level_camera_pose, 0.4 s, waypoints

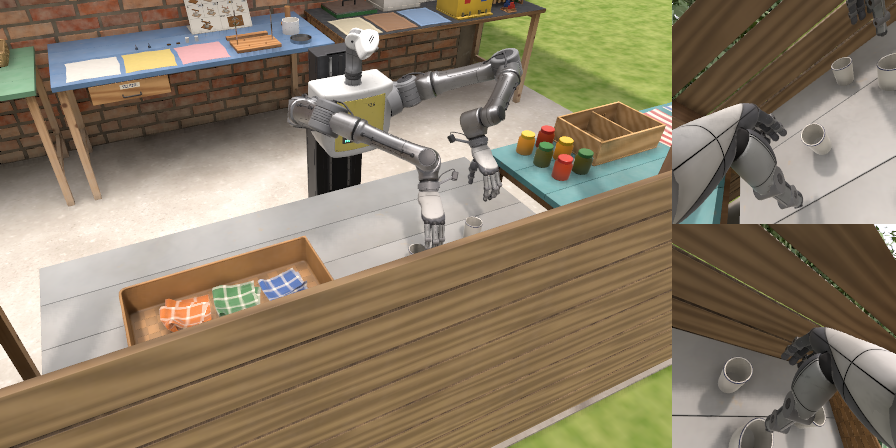R 298 1023 1211, 0 100 -6, 4 -6 -100, 87, tips 10 -1 134, 25 102 135, 7 102 135, -12 103 132. L 497 1029 1489, 0 100 1, -42 -1 91, 87, tips 10 1 134, 25 -102 136, 6 -103 136, -12 -103 131. Base. Camera 1188, 0 62 78, 100 0 0
R574756553500600494504494400087t500500500i500500500m500500500r500500500 L624757622500600501458499591087t500500500i500500500m500500500r500500500 B500500500

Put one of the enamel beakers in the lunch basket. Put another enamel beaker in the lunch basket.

R591762549505599489542488410087 L618762605500600500458500591087r500499500
